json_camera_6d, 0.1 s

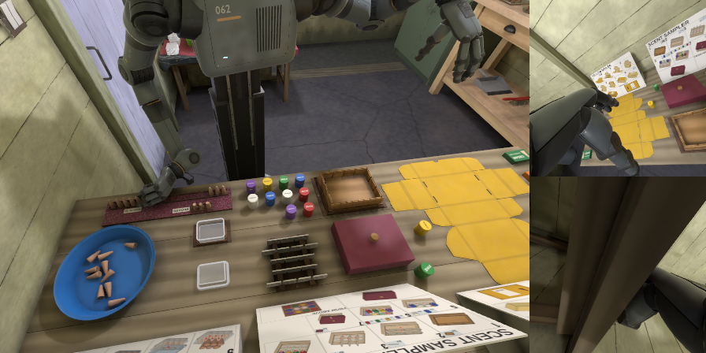R -418 79 844, -90 42 -10, 31 49 -82, 3, tips 15 32 123, 25 59 125, 6 44 71, -13 40 62. L 444 -281 636, 1 63 78, -50 -67 55, 96, tips 17 13 122, 29 -106 123, 6 -107 125, -18 -107 121. Base. Camera 1551, -1 -62 -78
{"right": {"position": [-0.418, 0.079, 0.844], "rotation": [0.295, 0.767, 0.570, 0.312, 0.487, -0.816], "gripper": 0.003, "thumb": [0.015, 0.032, 0.123], "index": [0.025, 0.059, 0.125], "middle": [0.006, 0.044, 0.071], "ring": [-0.013, 0.040, 0.062]}, "left": {"position": [0.444, -0.281, 0.636], "rotation": [-0.864, 0.398, -0.310, -0.504, -0.669, 0.547], "gripper": 0.096, "thumb": [0.017, 0.013, 0.122], "index": [0.029, -0.106, 0.123], "middle": [0.006, -0.107, 0.125], "ring": [-0.018, -0.107, 0.121]}, "base": [0.000, 0.000, 0.000]}

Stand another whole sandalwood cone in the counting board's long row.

{"right": {"position": [-0.418, 0.079, 0.844], "rotation": [0.296, 0.767, 0.569, 0.311, 0.486, -0.816], "gripper": 0.008, "thumb": [0.015, 0.028, 0.123], "index": [0.025, 0.063, 0.125], "middle": [0.006, 0.044, 0.071], "ring": [-0.013, 0.040, 0.062]}, "left": {"position": [0.443, -0.281, 0.636], "rotation": [-0.864, 0.398, -0.310, -0.504, -0.669, 0.547], "gripper": 0.096, "thumb": [0.017, 0.013, 0.122], "index": [0.029, -0.106, 0.123], "middle": [0.006, -0.107, 0.125], "ring": [-0.018, -0.107, 0.121]}, "base": [0.000, 0.000, 0.000]}
